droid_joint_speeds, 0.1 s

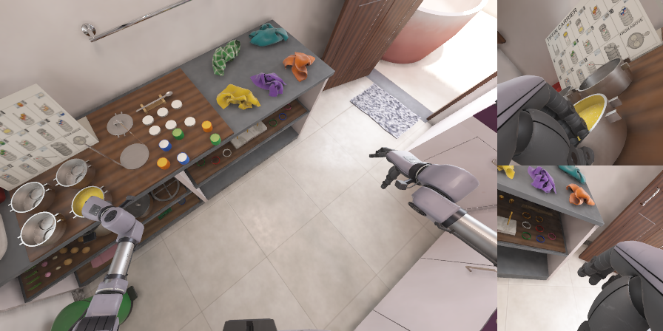R joints -31 78 117 37 -38 46, 431 -477 219, 0 0 -100, 100 0 0, 96, tips 15 -12 123, 26 105 124, 5 106 125, -16 106 122, -40 102 103. L joints -13 27 76 -46 -54 103, 373 603 57, 17 42 -89, -36 -82 -45, 1, tips 15 -39 124, 21 -57 124, 5 -52 125, -11 -55 122, -29 -52 110. Torso joints 569. Base. Camera 216 -2 856, 36 -1 -93, -3 -100 0

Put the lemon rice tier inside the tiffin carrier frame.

[0.11, -0.12, 0.00, 0.06, -0.11, -0.15, 0.00, 0.000, 0.000, 0.000, 0.000, 0.000, 0.000, 0.000, 0.000, 0.000, 0.000, 0.000, 0.000, 0.000, 0.000, 0.000, -0.13, 0.16, 0.51, 0.33, -0.30, -0.29, 1.00, 0.000, 0.000, 0.000, -0.001, 0.014, -0.008, 0.000, 0.015, -0.012, 0.000, 0.000, 0.000, 0.000, 0.000, 0.000, 0.000, 0.000, 0.000, 0.00]
